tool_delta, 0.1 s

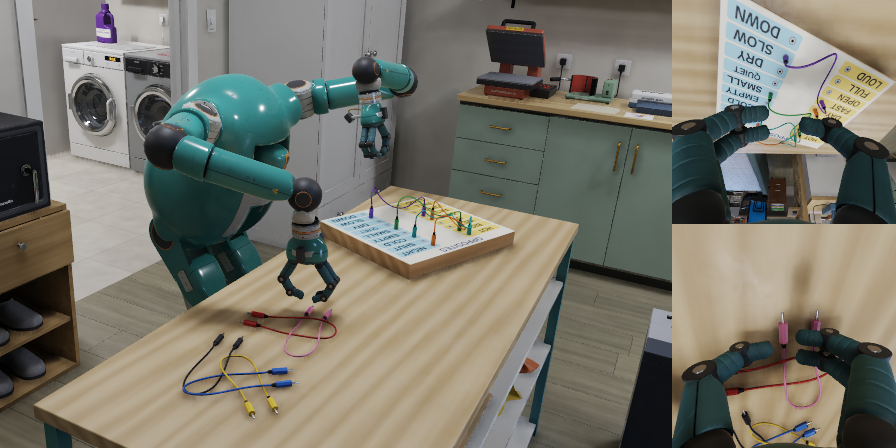R -21 671 1309, 8 100 -3, 95 -9 -30, 22, tips 0 -20 130, 12 19 131, -12 19 130. L 145 480 1803, 22 97 -12, 50 -1 87, 29, tips 0 24 130, 12 -23 131, -12 -22 131. Base. Camera 705, 2 35 94, 100 -6 0

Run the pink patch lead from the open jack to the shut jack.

R499501518500500502499t500500500i500500500m500500500 L500500500500500500501t500500500i500500500m500499500 B500500500
